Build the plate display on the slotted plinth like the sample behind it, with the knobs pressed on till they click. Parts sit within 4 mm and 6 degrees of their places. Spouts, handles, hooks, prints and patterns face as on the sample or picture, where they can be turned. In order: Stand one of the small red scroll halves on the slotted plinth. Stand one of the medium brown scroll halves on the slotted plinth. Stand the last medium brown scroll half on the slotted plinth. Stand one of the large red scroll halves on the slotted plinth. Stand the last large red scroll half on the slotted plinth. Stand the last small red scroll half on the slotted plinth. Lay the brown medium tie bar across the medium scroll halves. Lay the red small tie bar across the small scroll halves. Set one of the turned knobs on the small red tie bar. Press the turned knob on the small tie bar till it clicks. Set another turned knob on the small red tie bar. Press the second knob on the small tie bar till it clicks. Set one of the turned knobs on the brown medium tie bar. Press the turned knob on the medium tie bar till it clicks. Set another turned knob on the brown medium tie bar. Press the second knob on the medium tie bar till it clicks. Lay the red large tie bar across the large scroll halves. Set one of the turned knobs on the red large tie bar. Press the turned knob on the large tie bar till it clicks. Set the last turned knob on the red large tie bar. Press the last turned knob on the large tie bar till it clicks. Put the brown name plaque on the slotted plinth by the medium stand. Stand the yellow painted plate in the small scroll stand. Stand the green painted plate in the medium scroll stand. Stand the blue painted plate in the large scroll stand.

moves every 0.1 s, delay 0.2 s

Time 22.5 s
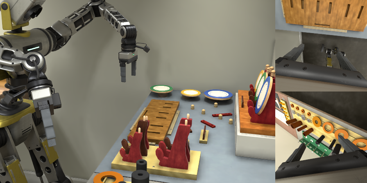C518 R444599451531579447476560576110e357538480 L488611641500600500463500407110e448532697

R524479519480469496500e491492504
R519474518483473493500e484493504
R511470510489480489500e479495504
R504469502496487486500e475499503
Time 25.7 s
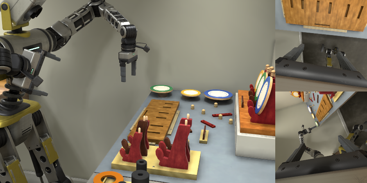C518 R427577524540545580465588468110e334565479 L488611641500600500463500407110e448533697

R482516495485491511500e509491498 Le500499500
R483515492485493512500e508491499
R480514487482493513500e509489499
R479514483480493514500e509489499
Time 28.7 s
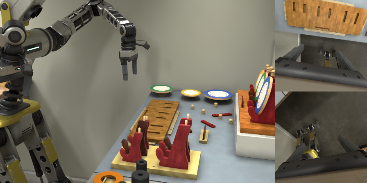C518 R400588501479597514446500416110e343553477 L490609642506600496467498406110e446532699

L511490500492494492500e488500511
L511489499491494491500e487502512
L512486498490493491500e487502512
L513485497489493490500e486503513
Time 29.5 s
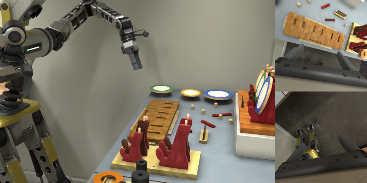C518 R400588501479597514446500416110e343553477 L500598640534590472483477404110e436533708

L509474490482495489500e486513514
L507472488480496490500e487514513
L506470485479497489500e489516512
L505469484477498488500e491522512
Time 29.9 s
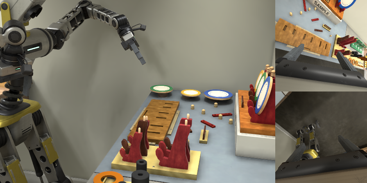C518 R400588501479597514446500416110e343553477 L504587636551573454485455412110e429538714

L506472482477500486500e495529512
L507480481479503484500e502535509
L503489479482506484500e506535505
L498493477485508485500
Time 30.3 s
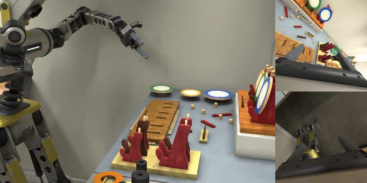C518 R400588501479597514446500416110e343553477 L507575629563543435475432431110e426547719

L491494474487511486500
L486490470486513485500
L482483469485515484500
L480475470485517482500
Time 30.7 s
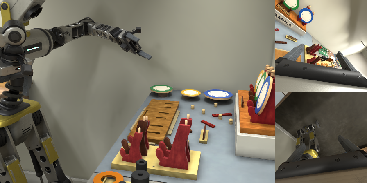C518 R400588501479597514446500416110e343553477 L505571618559513420451427452110e429561721

L479470473487518481500
L474470473490520481500
L471477473493520482500
L468483474496521483500
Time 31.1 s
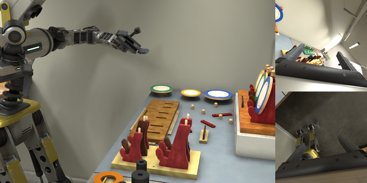C518 R400588501479597514446500416110e343553477 L496560606535482408424437483110e435573717

L464490474500522483500
L461498474503523483500
L460506476507523483500
L462513478511523482500
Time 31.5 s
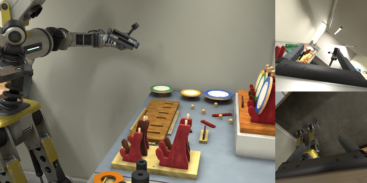C518 R400588501479597514446500416110e343553477 L481554594499474403410459512110e445577710

L464520482514522482500e521486480
L468526486516520483500e519483480
L474530491519518483500e517480481
L482534496521516483500e515478482
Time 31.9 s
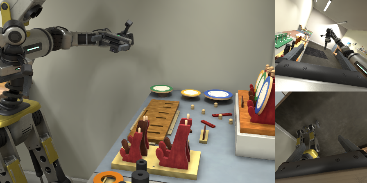C518 R400588501479597514446500416110e343553477 L465561585462496408410478538110e454574701

L489535500523514482500e513477481
L496535505524511482500e511475481
L504533509525508482500e508475484
L510530513525506483500e506475485
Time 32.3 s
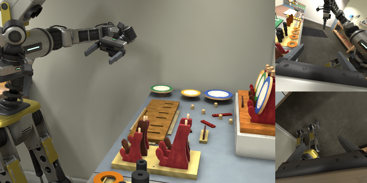C518 R400588501479597514446500416110e343552477 L458576584446536424416485552110e461565693

L516526517524504483500e504475486
L520521519524502483500e502475487
L523516521523500484500e500475488
L525511521521498484500e499478490
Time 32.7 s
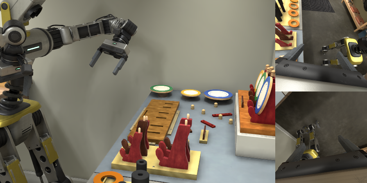C518 R400588501479597514446500416110e343552477 L463588590455573448417487554110e464554687

L526506522519497485500e498478490
L525502522518496486500e497479492
L524499521516496487500e496481493
L521497519514496488500
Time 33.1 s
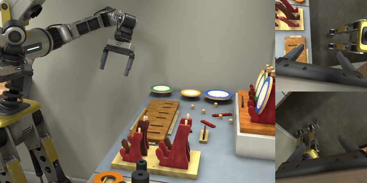C518 R400588501479597514446500416110e343553477 L474592600475593473413490547110e463544683

L519495517512496490500
L517494514510496491500
L514495512508497493500
L510495509506498494500
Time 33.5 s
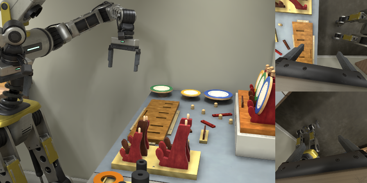C518 R400588501479597514446500416110e343553477 L483590608492599492409496540110e462538680

L506496506504498496500e497492498
L503498503
L501500501
hold
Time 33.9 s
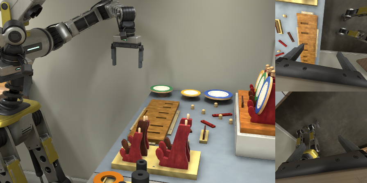C518 R400588501479597514446500416110e343553477 L487589611500600500407500537110e461534679

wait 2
B500500501
B499500506
B498500515
B497500525
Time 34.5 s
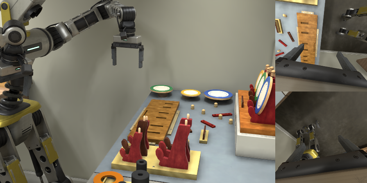C518 R400588501479597514446500416110e343553477 L487589612500600500407500537110e461534679

L500500501 B496500534
L500500501 B494500542
B493500550
R500500501 B492499557
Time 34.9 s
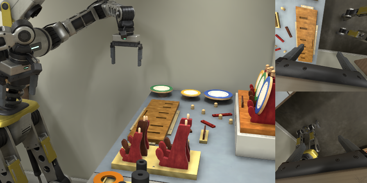C518 R406588504478597513452500412110e351553477 L485589620500600500405500530110e454534686

R501500501 L500500501 B491499564
L500500500501500500500 B491499569
L499500501 B491500574
B490500577
